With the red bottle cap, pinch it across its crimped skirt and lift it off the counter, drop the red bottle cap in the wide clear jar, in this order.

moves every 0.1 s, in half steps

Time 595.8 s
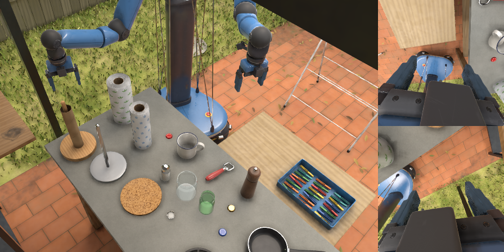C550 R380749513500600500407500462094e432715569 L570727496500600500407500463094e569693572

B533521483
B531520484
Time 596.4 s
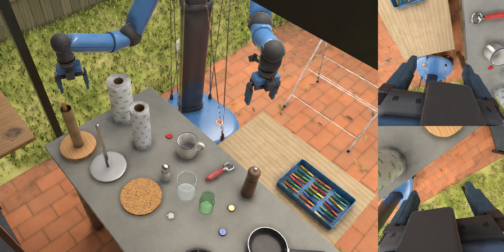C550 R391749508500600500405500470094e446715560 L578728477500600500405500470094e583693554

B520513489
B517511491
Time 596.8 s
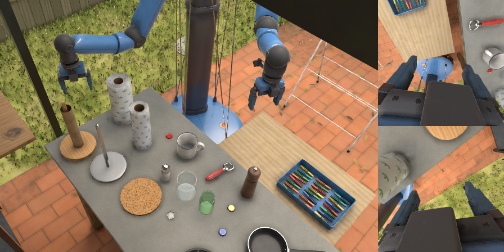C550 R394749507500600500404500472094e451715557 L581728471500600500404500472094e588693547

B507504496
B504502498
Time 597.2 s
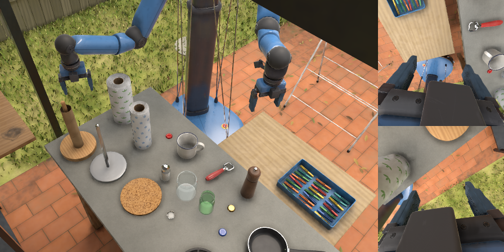C550 R395749507500600500404500473094e452715556 L581728469500600500404500473094e589693545

hold
hold
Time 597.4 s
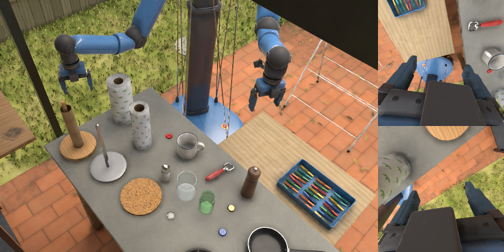C550 R395749507500600500404500473094e452715556 L581727469500600500404500473094e589693545

hold
R501492490497500505466
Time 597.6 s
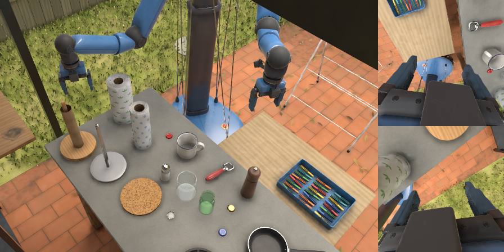C550 R395749506500600500404500473094e452715556 L581727469500600500404500473094e589693545

R499484478491498511500
R499472466484496516500
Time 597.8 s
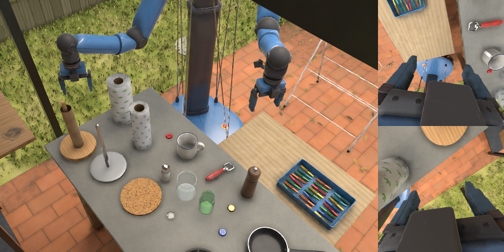C550 R395746503494600495404493472094e453716556 L581728469500600500404500473094e589693545

R502462457479496521500
R510454456477496523500
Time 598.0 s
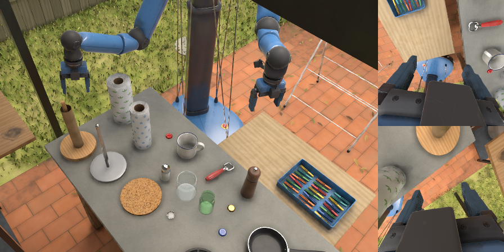C550 R395742498486598487406483471073e455717556 L581727469500600500404500473094e589693545

R520450457475494524500
R535446463473492524500
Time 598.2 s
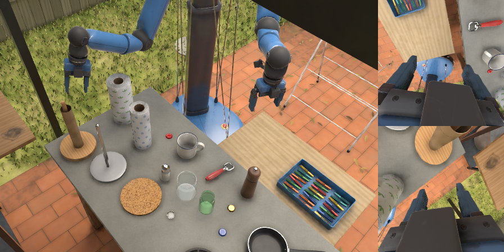C550 R398736493477595477409471471060e459719557 L581727469500600500404500473094e589693545

R548444469473492524500
R564446479475490522500
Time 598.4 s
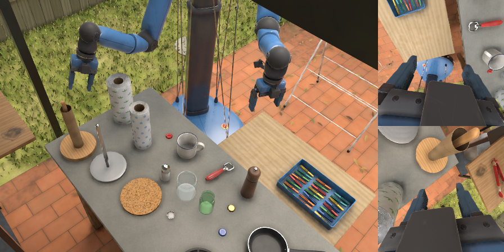C550 R404730490470589467413460472060e464721559 L581728469500600500404500473094e589693545

R577448489476488517500
R589454500479488511500
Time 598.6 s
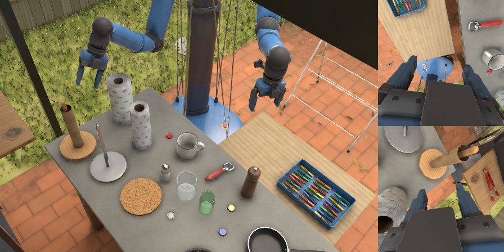C550 R413724490466584458417452472060e470725562 L581727469500600500404500473094e589693545

R598462505487486506500
R602474510494484501500
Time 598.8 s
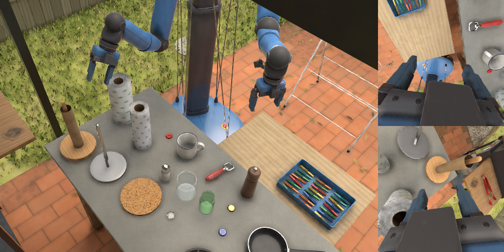C550 R424720490467581452419449469060e475727566 L581727469500600500404500473094e589693545

R605484514498484498500
R605494514497484496500
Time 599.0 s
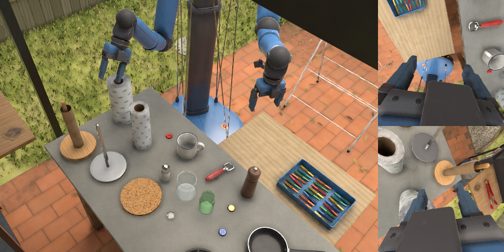C550 R436719492470581449421449465060e479728569 L581727469500600500404500473094e589693545

R605500514499482494500
R607510514499482494500
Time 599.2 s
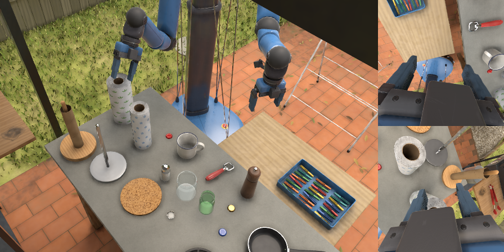C550 R448719493475581447423450460060e484730572 L581727469500600500404500473094e589693545

R607520512499482492500
R604530508503482492500
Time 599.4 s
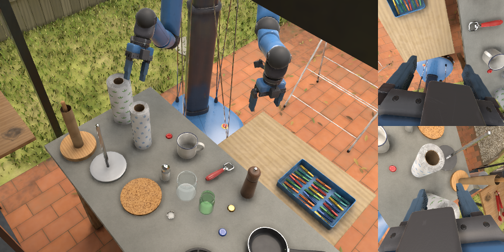C550 R459721494481581445424452455060e488731578 L581727469500600500404500473094e589693545

R602540504507482491500
R595554501513484488500
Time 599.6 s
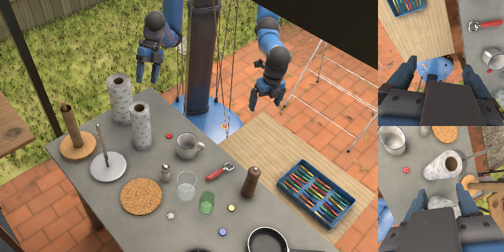C550 R468724495485583446426455451060e490732582 L581727469500600500404500473094e589693545

R589568500522484487500
R578578495529484490500
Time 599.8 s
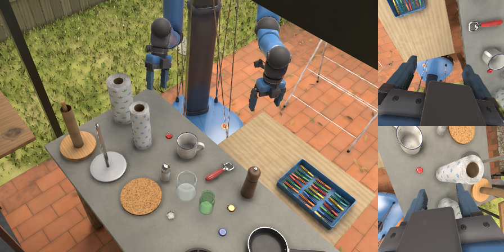C550 R478732495492587452427462443060e491732584 L581727470500600500404500473094e589693545

R567586491531486494500
R553590489534486495500
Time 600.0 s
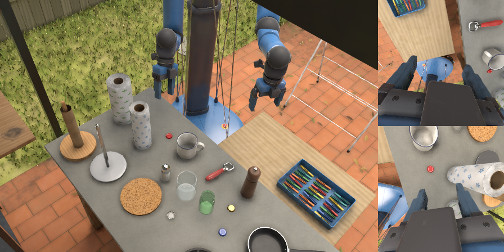C550 R487744493497594465430473434060e492732582 L581727469500600500404500473094e589693545

R541594486534488497500
R528598484534490497500
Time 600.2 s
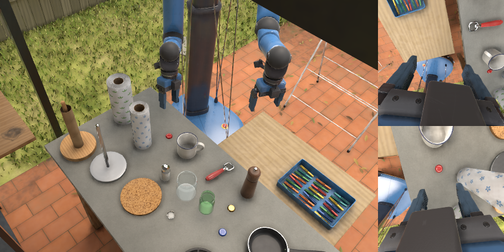C550 R490752492499597475432480429060e492731578 L581727469500600500404500473094e589693545

R518598481532490500500
R509594479526492500500
